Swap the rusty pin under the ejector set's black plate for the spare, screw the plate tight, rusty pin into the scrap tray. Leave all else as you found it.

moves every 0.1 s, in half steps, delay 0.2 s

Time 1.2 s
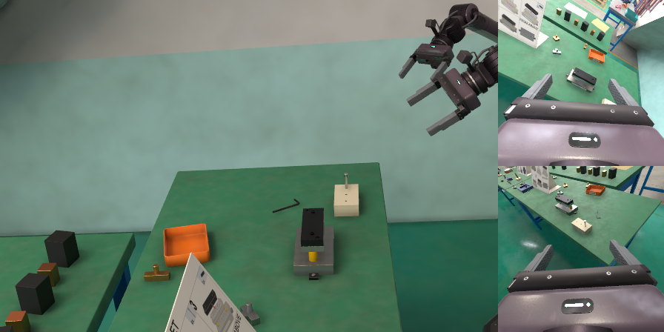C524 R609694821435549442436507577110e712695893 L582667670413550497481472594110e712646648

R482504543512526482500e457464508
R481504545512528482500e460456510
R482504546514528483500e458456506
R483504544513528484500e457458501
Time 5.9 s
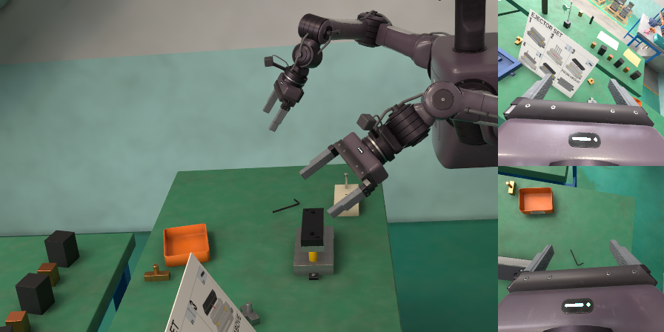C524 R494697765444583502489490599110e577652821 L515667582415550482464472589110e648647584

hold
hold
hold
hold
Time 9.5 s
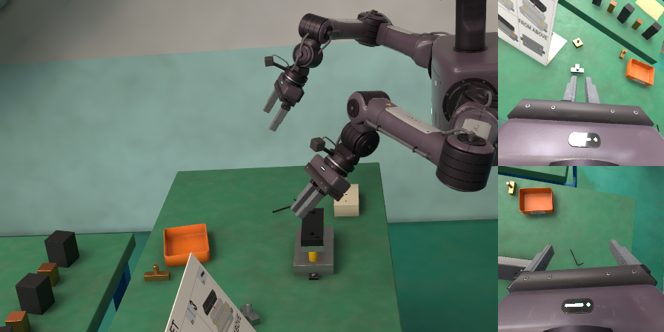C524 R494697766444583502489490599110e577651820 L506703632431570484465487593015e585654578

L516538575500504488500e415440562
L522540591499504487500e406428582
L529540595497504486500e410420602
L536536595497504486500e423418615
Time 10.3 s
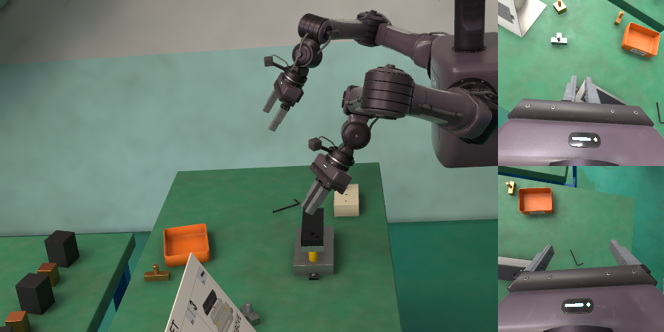C524 R494697766444583502489490599110e577651821 L515718665442580485467494594015e555626612

L550530592500504486500e478498607
L543524580500504488500e490492596
L535518561499504490500e496498572
L523510534
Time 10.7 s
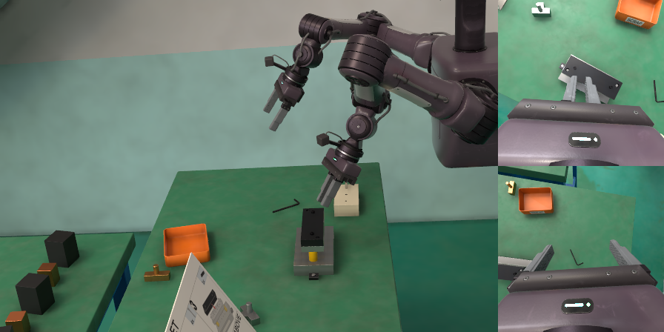C524 R494697766444583502489490599110e577652821 L525725685451586486470499595015e549619640

L511504509
hold
hold
hold
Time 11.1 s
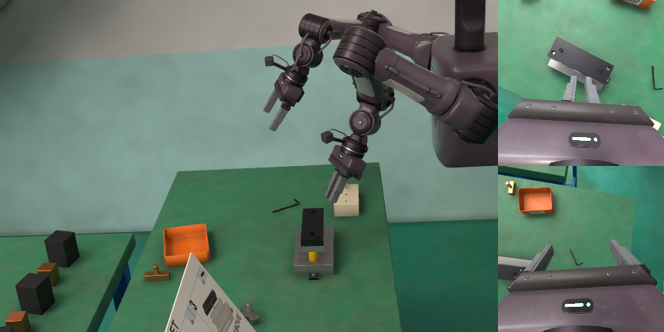C524 R494697766444583502489490599110e577651820 L530728695455588486472500596015e548619650

hold
hold
L502496497
hold
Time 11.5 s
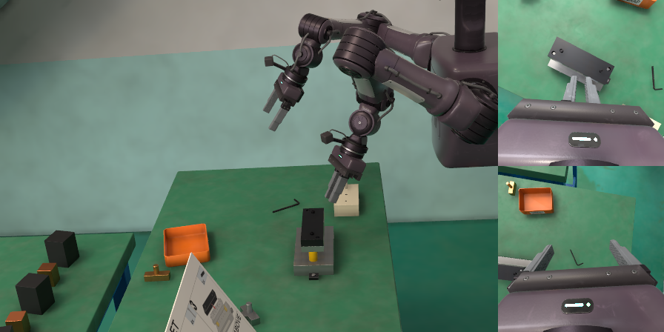C524 R494697766444583502489490599110e577651821 L530728695455588486472500596015e548619650

hold
hold
hold
L495508508500512488500
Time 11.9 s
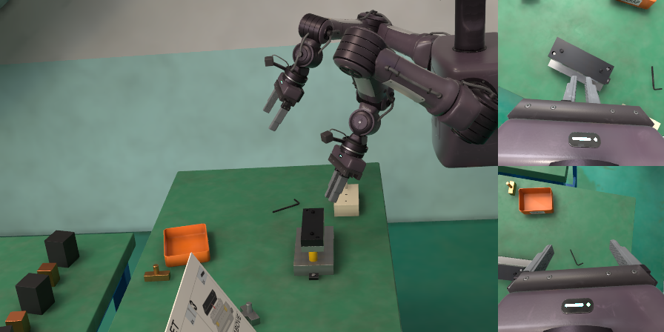C524 R494697766444583502489490599110e577651821 L530728694455588486472500596015e548619650

L485516516501522477500
L479518517502524475500
L482518517502526475500
L484516518502526475500
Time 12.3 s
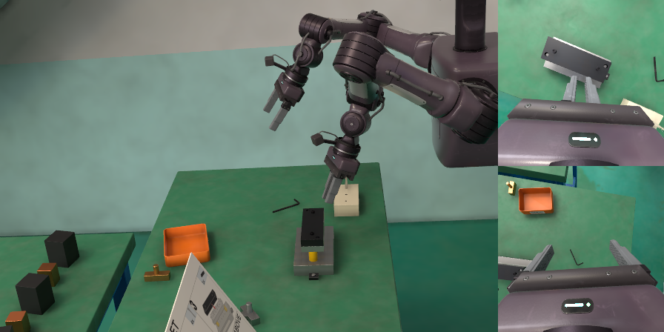C524 R494697766444583502489490599110e577651821 L527731698465594492485503599015e547622644

L484514518502526475500
L484516518502526475500
L484516518502524475500
L484516518502524475500
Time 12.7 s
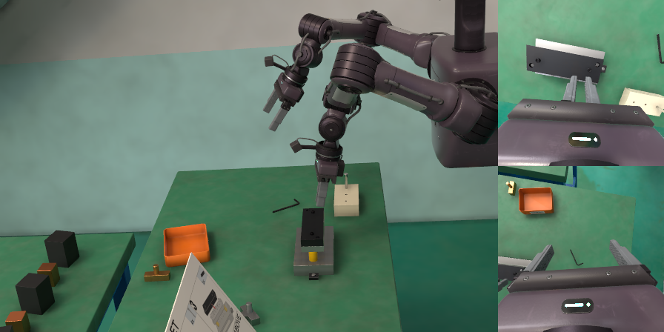C524 R494697766444583502489490599110e577651821 L523734701481598498503503600015e545625641

L486514515501530477500e493512526
L493508507500560486500
L499500502500592496500
L504498498500606500500e506486516
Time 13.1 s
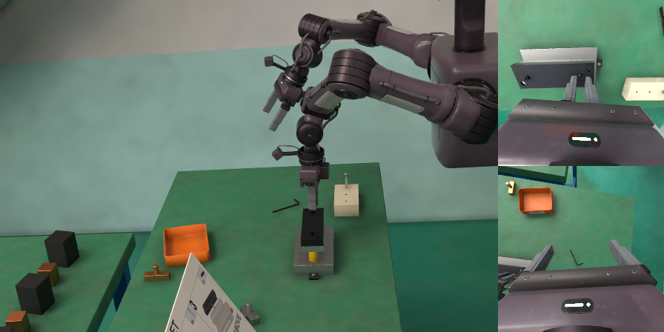C524 R494697766444583502489490599110e577651821 L519738705500600500527500596015e543628644

L502498497499608502500e501496510
L502498497500608500500e498502503
L501500498500606500500e498504503
L501500498500606500500e500500504
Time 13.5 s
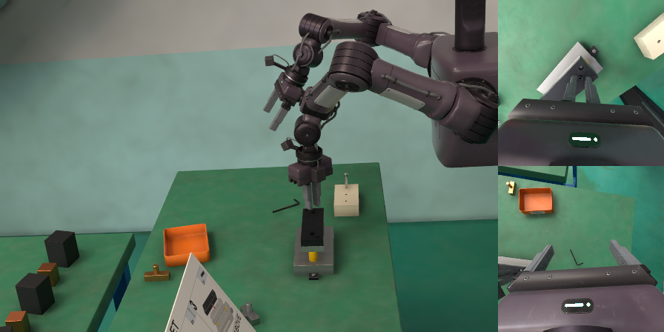C524 R494697766444583502489490599110e577651821 L519738705500600500588500547015e544626647

L502498497500608500500e499502502
L502498497500608500500e501500503
L504500498500608500500e500502504
L503498499500608500500
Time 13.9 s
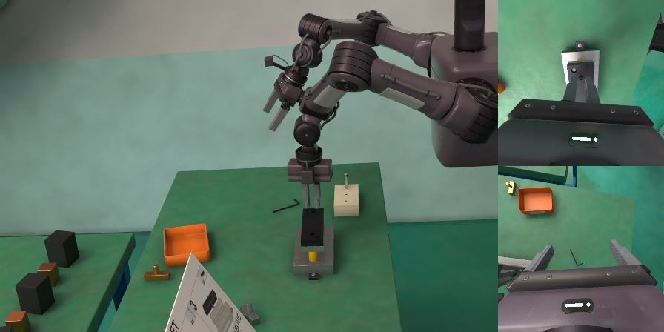C524 R494697766444583502489490599110e577651821 L519738705500600500594500466015e544625647

L501500498501598498500
L501506498500560500500
L502514497500520500500
L502516497
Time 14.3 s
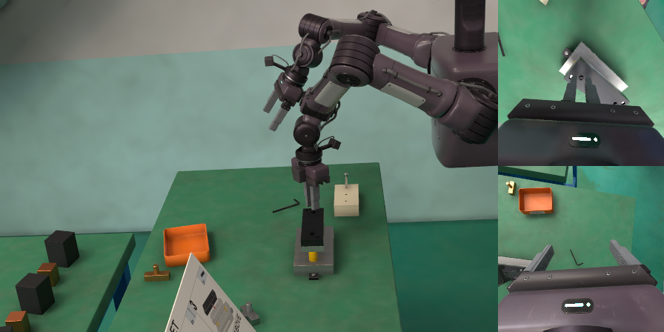C524 R494697766444583502489490599110e577651821 L519738705500600500545500411015e546623649

L502516497
hold
hold
L503498499
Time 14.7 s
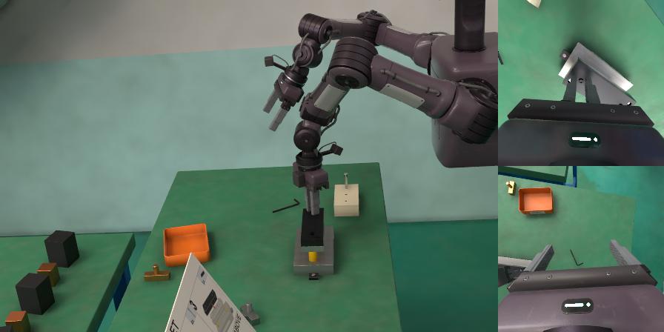C524 R494697766444583502489490599110e577651821 L519742705500600499542499409015e545625651

L503500499502500501484
L501500498
L502498497500500500500
hold
L501498498
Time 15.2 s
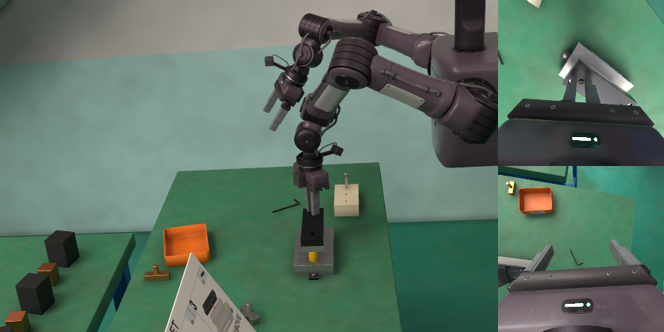C524 R494697766444583502489490599110e577651821 L519742705500600500542500409013e545625650

hold
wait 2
L501498498500454500500
L501498498500408500500e480540473
L501498498500392500500
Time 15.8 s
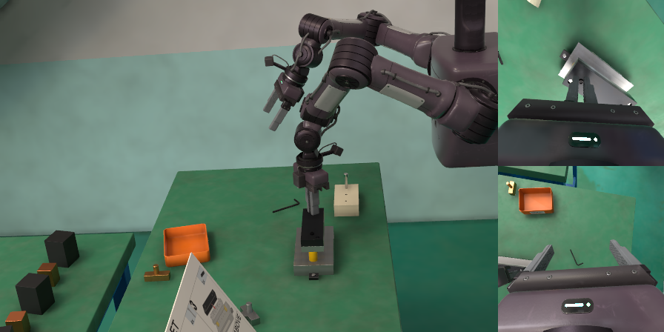C524 R494697766444583502489490599110e577651821 L519742705500600500542500409009e545625650

L501498498500392500500
L501498498500392500500
L501498498502392501500
L502498497502392501500
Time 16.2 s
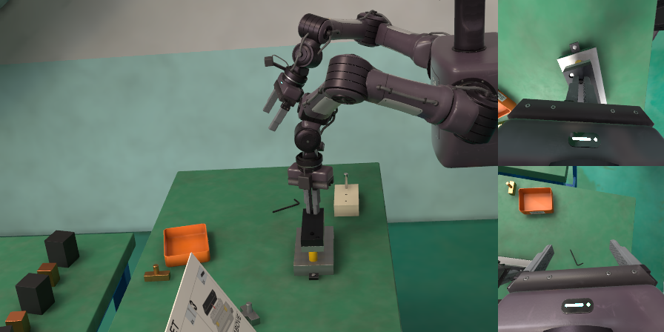C524 R494697766444583502489490599110e577651821 L519742705501600499593499464009e541633645

L504498498500392500500
L504498498500392500500
L504498498500392500500e495518497
L504498498500392500500
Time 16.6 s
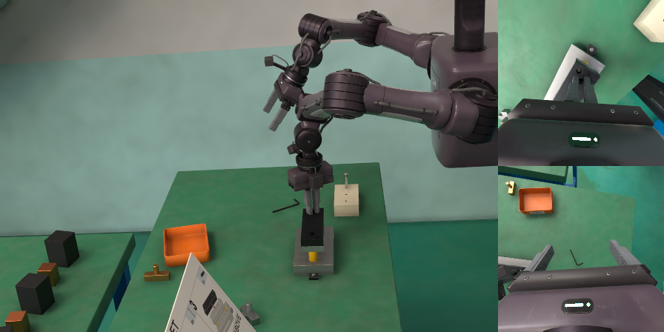C524 R494697766444583502489490599110e577651821 L519742705500600500589500545009e539640641

L504498498500392500500
L504498498500392500500e497518498
L504498498500392500500e499506502
L503498499500394500500e500498504
